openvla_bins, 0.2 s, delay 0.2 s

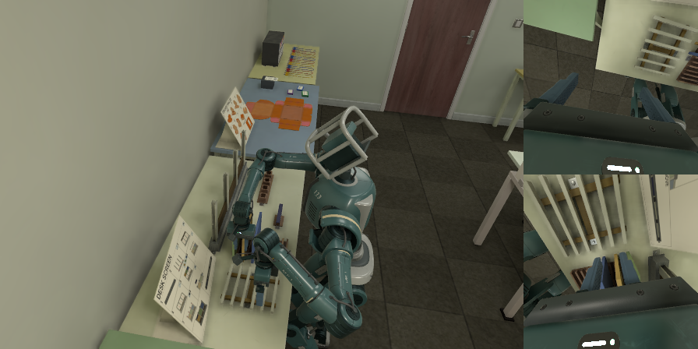R -88 305 1561, -5 81 59, -99 -13 10, 32. L 3 362 1194, -5 81 58, 16 -57 81, 110. Base. Camera 1342, 5 -81 -58

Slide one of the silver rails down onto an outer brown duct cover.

128 128 128 128 128 128 76 128 128 128 128 128 128 255 128 141 128
